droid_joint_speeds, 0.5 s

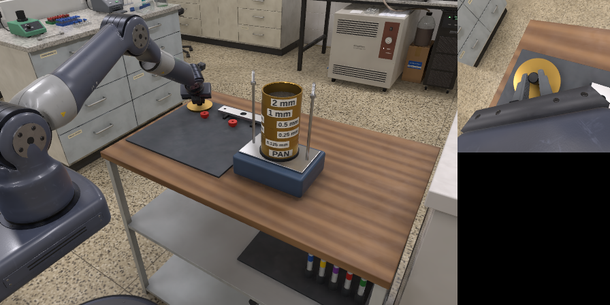R joints -9 79 43 51 25 112, 799 189 41, 56 42 -71, 59 -81 -1, 21. Torso joints 536. Base. Camera -146 -687 628, 66 52 -55, 59 -80 -4

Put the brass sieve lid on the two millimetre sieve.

[0.02, -0.28, 0.17, -0.17, 0.09, 0.18, 0.89, 0.000, 0.000, 0.000, 0.000]
